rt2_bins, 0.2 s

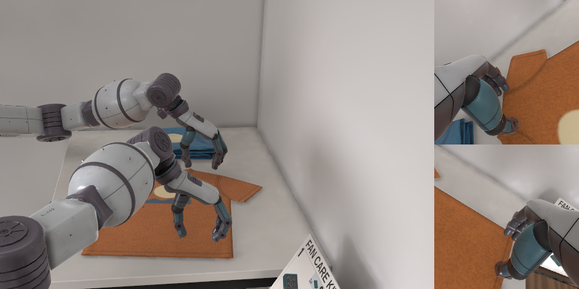R 843 -100 57, 0 0 -100, 99 -14 0, 60, tips 22 18 153, 30 98 154, 6 98 154. L 896 297 55, 0 1 -100, -99 13 0, 61, tips 21 -17 153, 30 -98 154, 6 -98 154. Base. Camera 701 -1262 775, 14 91 -39, 99 -14 3

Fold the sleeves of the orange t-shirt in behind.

0 129 128 123 128 128 128 126 128 128 128 128 128 128 128 128 128 129 128 123 128 128 128 125 128 128 128 128 128 128 128 128 128 128 128 128
